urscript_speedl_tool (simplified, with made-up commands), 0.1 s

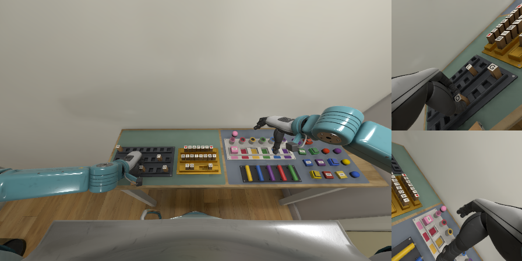R 272 423 283, 1 100 0, -29 0 96, 96, tips 15 -12 123, 21 106 124, 4 106 125. L -247 572 225, 0 100 0, 1 0 -100, 7, tips 15 -31 124, 15 -63 126, 7 -43 74. Base. Head 0 53. Camera 625, 0 80 61, 100 0 0

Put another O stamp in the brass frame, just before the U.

right: speedl(in_tool([0.000, 0.000, 0.000, 0.00, 0.00, 0.00]), a=5)
right: rq_move(0)
right: set_thumb([0.000, 0.000, 0.000])
right: set_index([0.000, 0.000, 0.000])
right: set_middle([0.000, 0.000, 0.000])
left: speedl(in_tool([-0.005, 0.001, -0.013, 0.00, 0.00, 0.00]), a=5)
left: rq_move(250)
left: set_thumb([-0.005, -0.021, 0.000])
left: set_index([0.010, 0.038, 0.002])
left: set_middle([0.000, 0.000, 0.000])
set_base([0.000, 0.000, 0.00])
set_head([0.00, 0.00])
